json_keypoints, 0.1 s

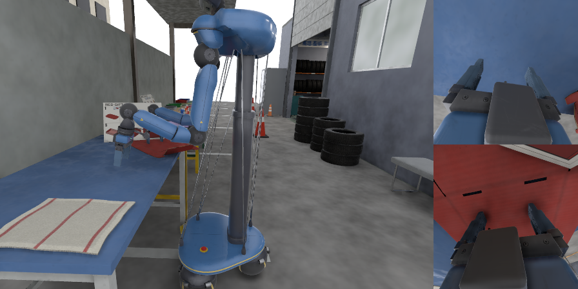R 471 -279 818, 0 0 -100, -72 -70 0, 94. L 451 321 882, 21 1 -98, 5 -100 0, 94. Base. Camera 9 1308 1232, 1 -97 -26, -100 -2 3
{"right": {"points": [470.3, -279.2, 937.5, 511.6, -239.5, 817.6, 429.8, -319.0, 817.4]}, "left": {"points": [426.1, 320.0, 999.7, 454.2, 264.6, 882.4, 448.2, 378.1, 882.4]}, "base": [0.0, 0.0, 0.000]}

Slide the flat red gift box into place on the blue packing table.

{"right": {"points": [469.7, -278.7, 934.5, 510.9, -239.0, 814.6, 429.2, -318.5, 814.4]}, "left": {"points": [426.0, 320.0, 999.8, 454.2, 264.6, 882.4, 448.2, 378.1, 882.5]}, "base": [0.0, -0.1, -0.001]}
